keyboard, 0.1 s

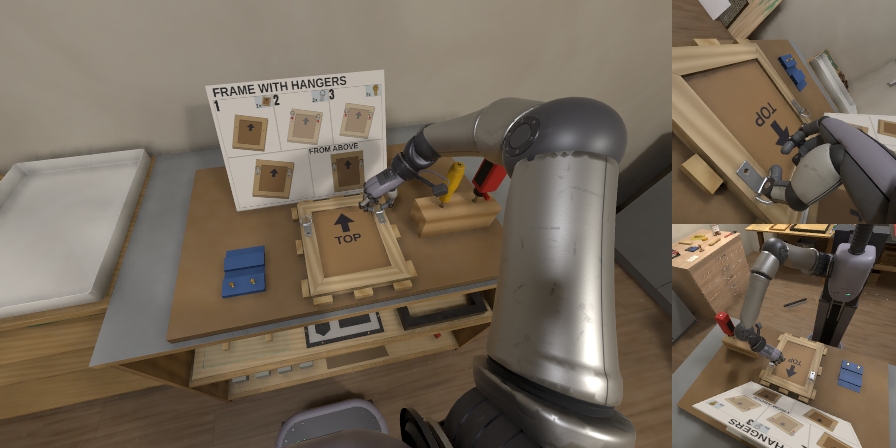R 96 499 433, -2 100 4, -98 -1 -22, 9, tips 14 24 91, 15 54 91, 6 37 59, -8 34 53. Base. Head -12 52. Camera 578, 0 79 62, 100 0 0

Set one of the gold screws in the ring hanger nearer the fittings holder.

> a19 r2 s12 i3 j2
